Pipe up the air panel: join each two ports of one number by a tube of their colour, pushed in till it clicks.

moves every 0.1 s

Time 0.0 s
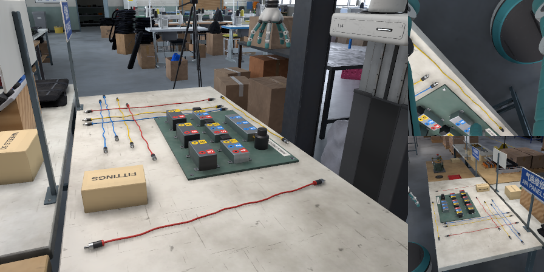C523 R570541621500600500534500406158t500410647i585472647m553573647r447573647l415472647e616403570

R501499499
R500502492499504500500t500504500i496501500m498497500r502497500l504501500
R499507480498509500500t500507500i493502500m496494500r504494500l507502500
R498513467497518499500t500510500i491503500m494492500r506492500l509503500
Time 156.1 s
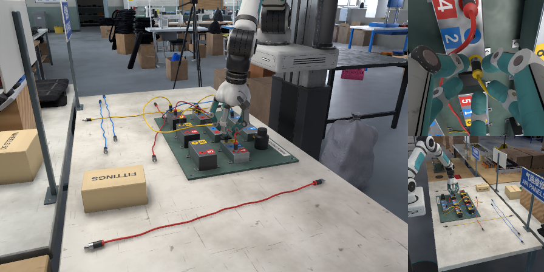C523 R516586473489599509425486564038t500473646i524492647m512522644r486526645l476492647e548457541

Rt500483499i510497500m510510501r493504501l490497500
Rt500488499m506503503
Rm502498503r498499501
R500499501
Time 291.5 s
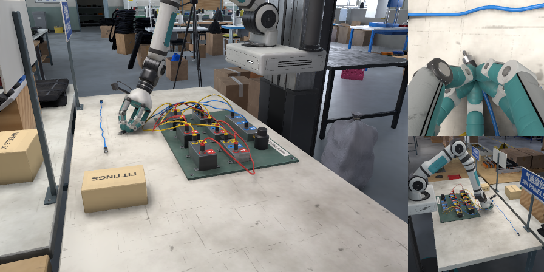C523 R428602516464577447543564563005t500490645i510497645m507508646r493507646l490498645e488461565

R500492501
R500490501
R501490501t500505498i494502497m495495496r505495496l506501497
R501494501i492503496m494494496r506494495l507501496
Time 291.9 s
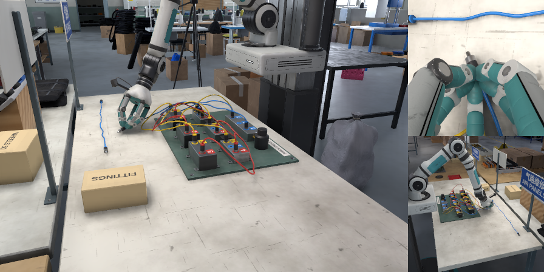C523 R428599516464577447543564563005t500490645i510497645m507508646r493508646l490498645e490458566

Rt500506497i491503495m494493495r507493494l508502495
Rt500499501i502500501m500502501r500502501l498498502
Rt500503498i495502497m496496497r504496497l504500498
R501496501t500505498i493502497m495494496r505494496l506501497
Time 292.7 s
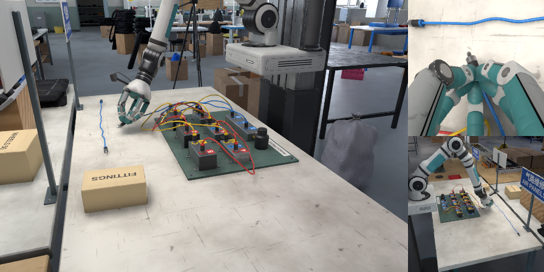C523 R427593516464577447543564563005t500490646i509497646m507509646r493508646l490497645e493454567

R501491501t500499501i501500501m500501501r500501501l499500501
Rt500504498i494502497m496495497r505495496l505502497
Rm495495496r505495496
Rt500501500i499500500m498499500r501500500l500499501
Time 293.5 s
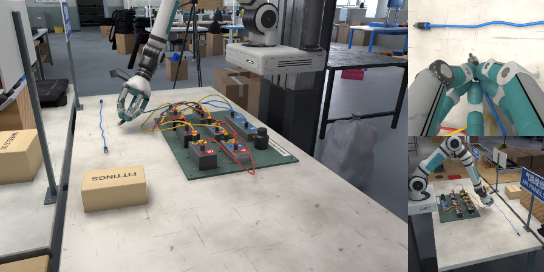C523 R427591516464577447543564563009t500488647i511497647m508511648r492510648l489496647e494453568

R500493501501499500500r504498498
R500481501502498500500m497496498
R501472500504498500500r505498497
R501469500505498501500
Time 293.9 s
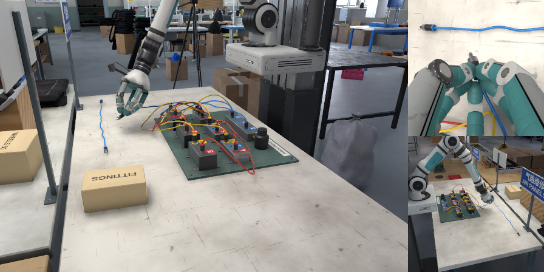C523 R427584516465579449542562567009t500488647i511496647m508510648r492509648l489496647e499448569

R501468500506497501500m496496497r505498497
R501468501506497500500m496496497
R502470501506497500500r506497497
R505472500506496500500m496496497
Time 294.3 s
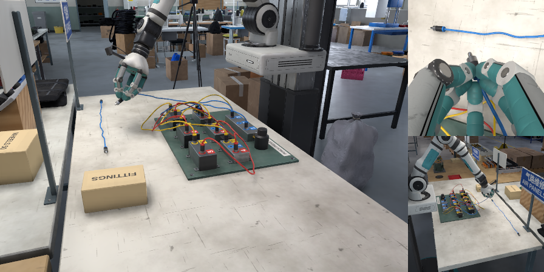C523 R428570515466583455538556574008t500488647i511496647m507509647r492509647l489496647e508440572

R508473499506496500500
R509474499507496500500m495496497
R512476499508496499500r507498497
R523480497509495499500m495495497
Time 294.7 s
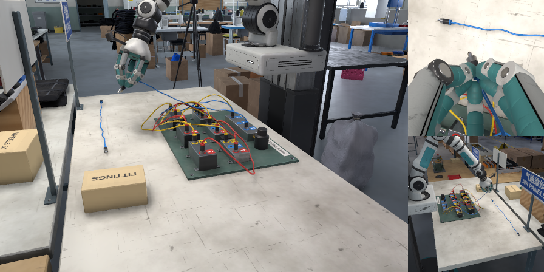C523 R432559515469587462533548582008t500488647i511496647m507509647r492509647l489496647e517435574

R534484495511494499500r507498498
R542487493512492499500
R550493491515491499500
R556498490517490498500m494495496r507498497
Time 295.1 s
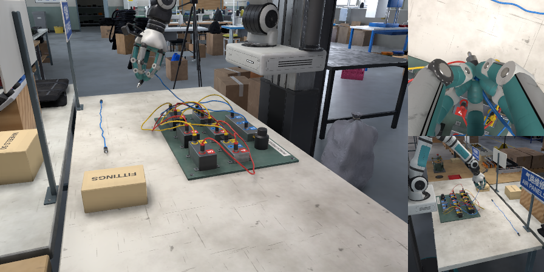C523 R450554512473593476523531592007t500488647i511496648m508509647r493508647l489496647e529430574

R558499490518488496500r507498497
R559499490518488495500
R559499490517488495500i499501499
R559500489516488495500m493495495
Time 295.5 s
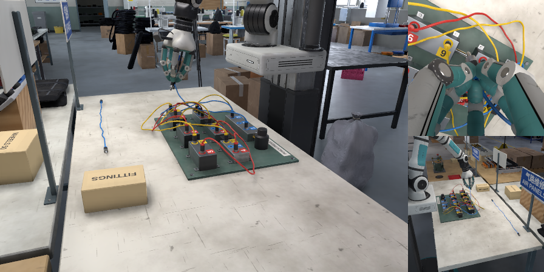C523 R476554508480598498506504600007t500488647i511496648m508509647r493508647l489496647e537428572

R559502489515489494500r507498496
R557509490515490493500
R549525492514490492500m492495495
R536540493512491492500r507499497
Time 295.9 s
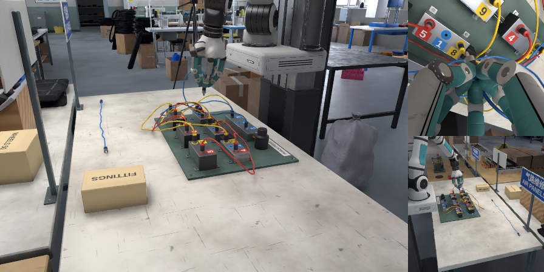C523 R501559504487598518489481598007t500488647i511496647m507509647r494508646l489496647e540431563

R520550496510492493500
R507550499508494495500
R501539501505496496500
R501525501502497497500r508499497
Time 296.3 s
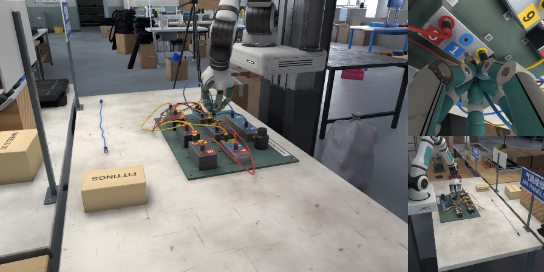C523 R506580503492595530478469593007t500488647i511496647m507509647r493508646l489496647e535441545

R501510502m492495495
hold
Rm491495495
hold
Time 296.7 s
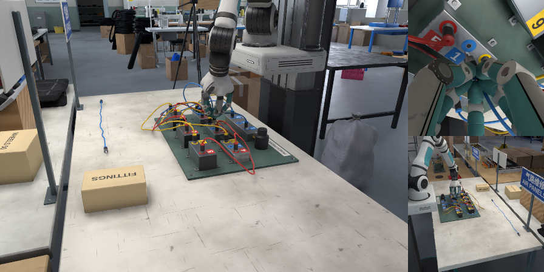C523 R506583503493595530477469592007t500488647i511496647m507509647r494508646l489496647e534442543

hold
Rr508500497
R500499500
Rm491495496r508500498
hold
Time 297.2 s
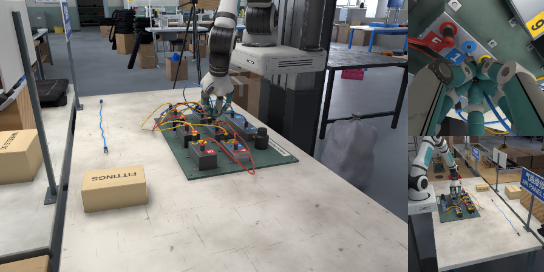C523 R506583503493595530477469592007t500488647i511496647m507509647r493509647l489496647e534443543

hold
Rm491495495
hold
R499500501
R496503499
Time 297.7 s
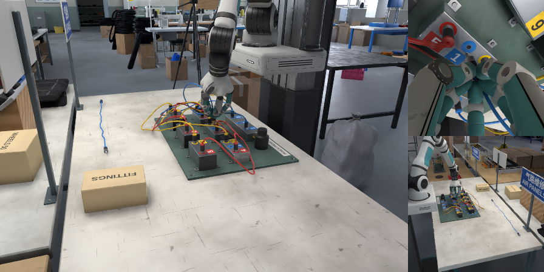C523 R506583503493595530477469592007t500488647i511496647m506509647r493509647l488496647e534443543

R495505499m491494494
R498504501
R500502503
R501502504r509500496
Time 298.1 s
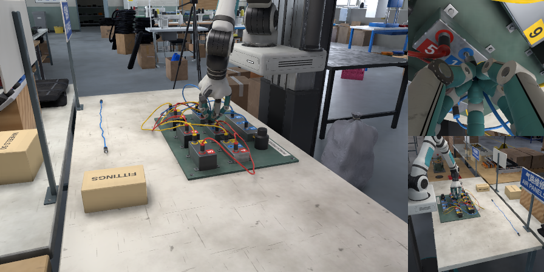C523 R504585502493595530477469592007t500488647i511496647m506509647r493508647l488496647e532444541

R502503504
R502503504
R501502504r509500497
R501502502m491495494
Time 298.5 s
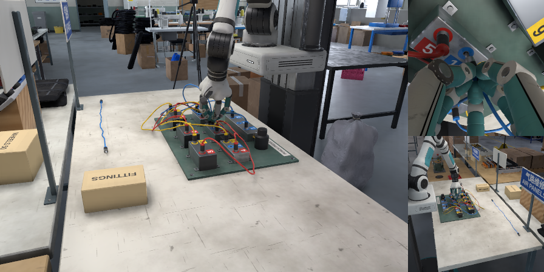C523 R505586504493595530477469592006t500488647i511496647m506509647r493508646l488496647e532444541

R501502499
R502501496r509500497
R503500495m491494494
Rm491493494
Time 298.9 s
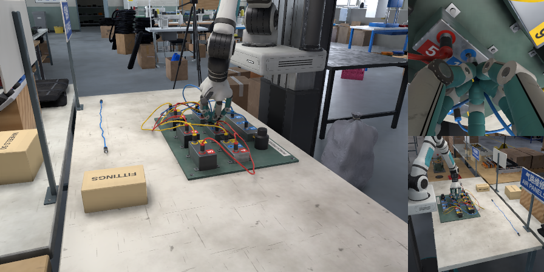C523 R505586502493595530477469592008t500488647i511496647m507510647r494510647l488496647e533445540

hold
Rr509498497
Rm490492493
R500501500499500500500
R500501499497500500500
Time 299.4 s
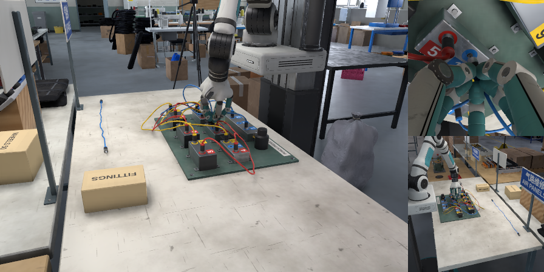C523 R505586502493595530477469592008t500488647i511496647m507510647r494510647l488496647e533445540

R500500499495500499500m490491493
R500500499494500499500r508497496
R500499499493500499500
R500499499492500498500
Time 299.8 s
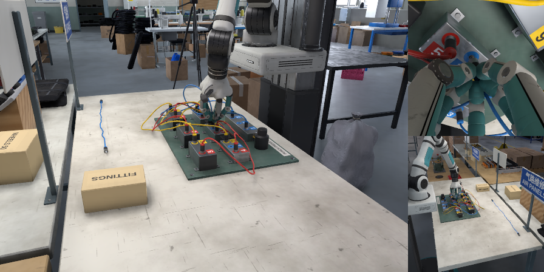C523 R505586501494597523477476594007t500488647i511496647m507509647r494509647l488496647e533443543

R500500499493500498500m490491493r508497497
R500500499494500499500
R500501500495500499500
R500505501
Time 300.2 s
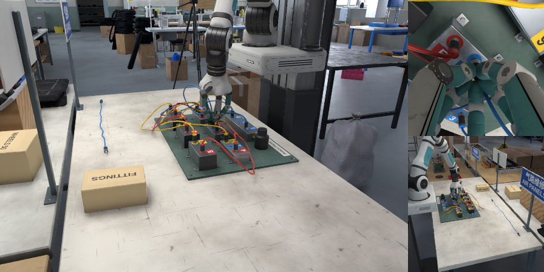C523 R506585501496599515476485596006t500488647i511496647m507509647r494508647l489496647e533441546

R501508501
R501510501499500500500m489491492
R501512502
R501514503m489492493
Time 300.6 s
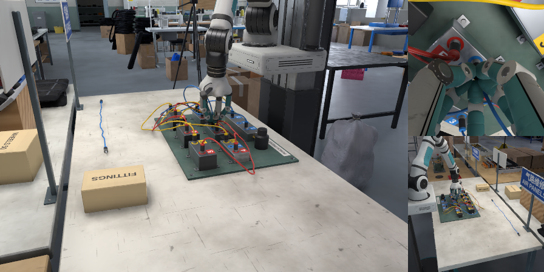C523 R506587501496599514476485596005t500488647i512495647m506507646r494507646l488495648e532441545

R500511502r507500498
R500511502m490494494
Rm490495495r507502499
Rl502502499
R501511502m490496496r508503500
R501509502r508504500
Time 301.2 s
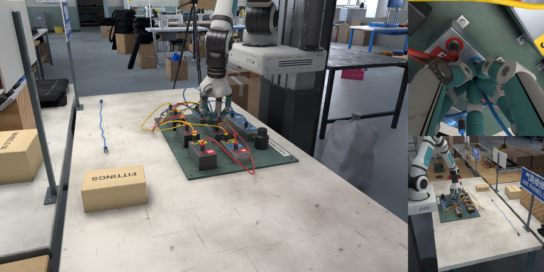C523 R506587501496599514476486596004t500487647i512495648m506506645r494506645l488495648e532442545

R500505501m490497496r508504501
R500501500m490497496r508505501
R500497500m491497496
R499495500t500499499i501500499m492499496r506507500l499500499
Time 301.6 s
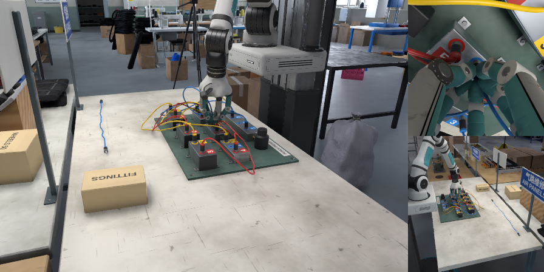C523 R506587500497599514476486596006t500488647i512496647m506509647r494508647l488496648e532441546

Rt500495499i504499499m495502495r503510499l496499499
R500496501t500492499i508498499m498505495r500513498l492498499
Rt500490500i510497500m501508495r497516498l490497500
Rt500489500i512496500m505513497r495518497l489496500
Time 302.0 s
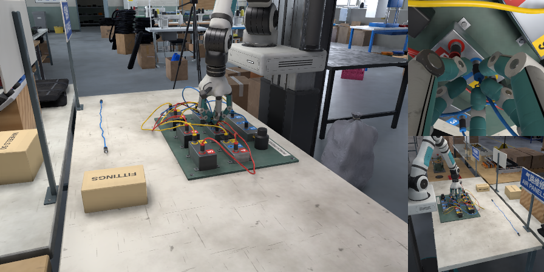C523 R505586500497599513476486596024t500478646i520494646m507514642r491520646l480494646e532441546

Rt500489500i512496500m509516499r492518498l488496500
Rt500489500i512496500m512519501r489514499l488496500
Rt500488501i509497501m511511504r491503502l490497501
Rt500488501m507504504r494497502l494498500
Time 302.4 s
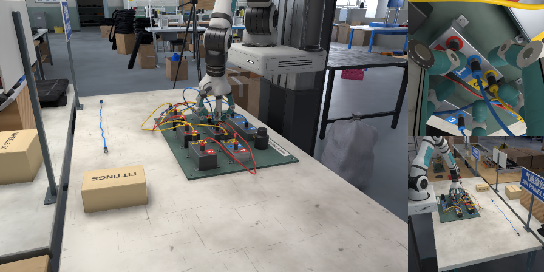C523 R505586501497599514476486596055t500470645i532490647m519531644r480534645l468489647e532441546

Rt500488502i503499500m504499503r498495502
R501497499t500488503
R501494498t500488503m500498501
R501488498t500488503
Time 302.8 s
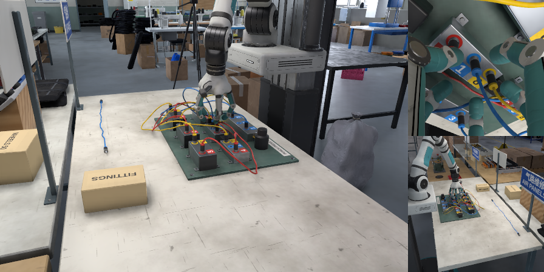C523 R505584501497599514476485596056t500465646i534489646m521530646r479530646l466489646e533440547

R501479499499498500500t500489502
R497469503501494499500t500493502
R488459511502487499500t500502500
R477459520504481498500t500507499
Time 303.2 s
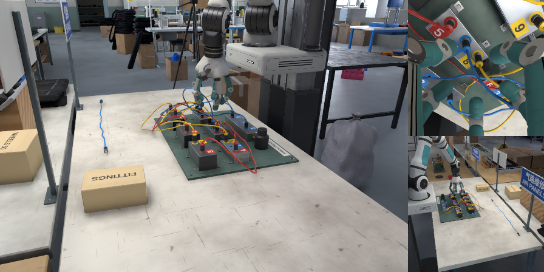C523 R502570503496599515462484591060t500457648i534489646m521529647r479529646l466489646e536435555

R465472530505476497500t500508499
R455487535506473496500
R452496538507470496500
R453499538508468495500
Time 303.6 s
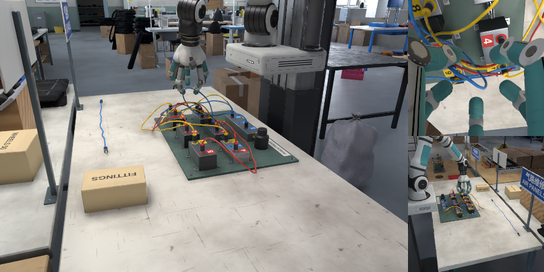C523 R482564518494597522427481565056t500464647i534489646m521529647r479529646l466489646e532433563

R454500537509467495500
R456500535509467494500
R458500534509467493500
R458501533509467492500
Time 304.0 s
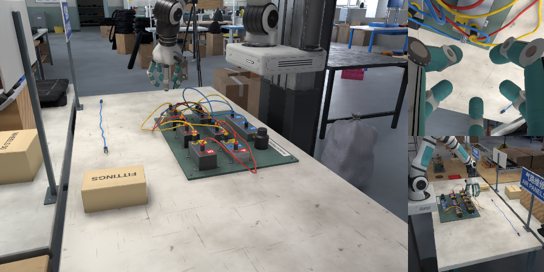C523 R462564534491595531403485519056t500464647i534489646m521529647r479529646l466489646e524435564

R459501533509468492500
R460501532509468491500
R461503531510468490500
R461506531510468490500
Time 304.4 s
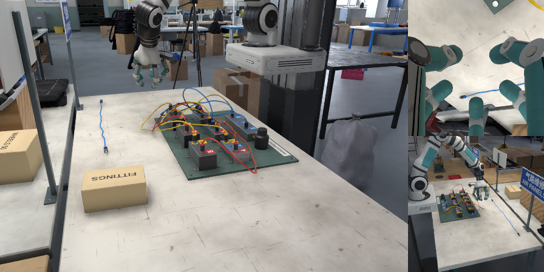C523 R444565547488591539405501469056t500464647i534489646m521529647r479529646l466489646e515438565

R461508531510468489500
R461510531510469488500
R461513531510469488500
R461515531511469487500
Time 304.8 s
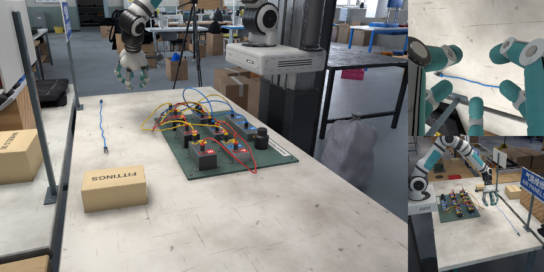C523 R426570561485587546432525431056t500464647i534489646m521529647r479529646l466489646e503445566

R460516532511470486500
R458517533511471486500
R456517535511471486500
R455518535511472485500
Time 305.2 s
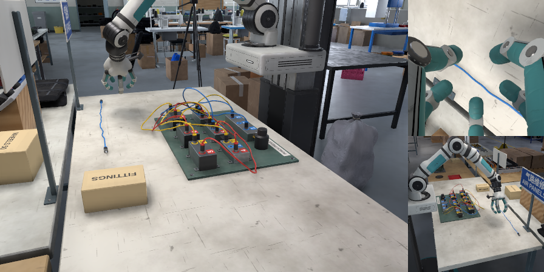C523 R406577576482583554475549416056t500464647i534489646m521529647r479529646l466489646e491456568

R455518536511473485500
R454518536510476486500
R455518535509479488500
R460517532508483490500
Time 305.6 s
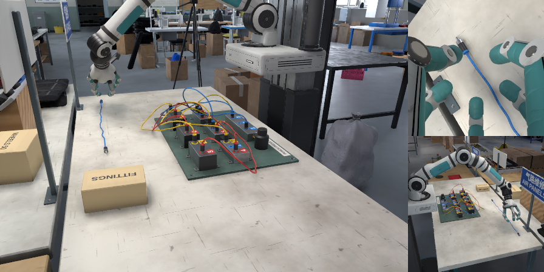C523 R386585591481578559515562423056t500464647i534489646m521529647r479529646l466489646e478472573

R469513525505488493500
R480508516503492496500
R492503506
R499500501
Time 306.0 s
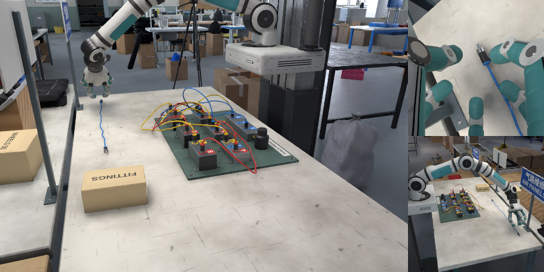C523 R378588597479577561526564428056t500464647i534489646m521529647r479529646l466489646e473481576

hold
hold
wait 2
R501500500
hold
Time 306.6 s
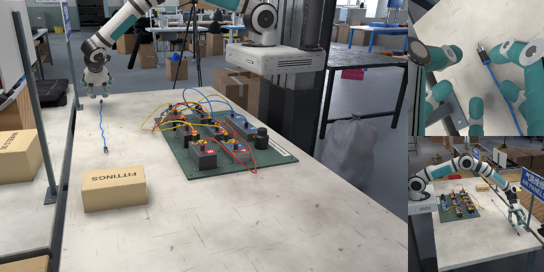C523 R378589597479577561525564428056t500464647i534489646m521529647r479529646l466489646e473481576

hold
hold
R500510508500503500500t500503500i498501500m498497500r501498500l502501500
R498521514500505500500t500507500i494502500m496495500r503495500l505502500
R498524514500504500500t500506500i491503500m496495500r505492500l509503500
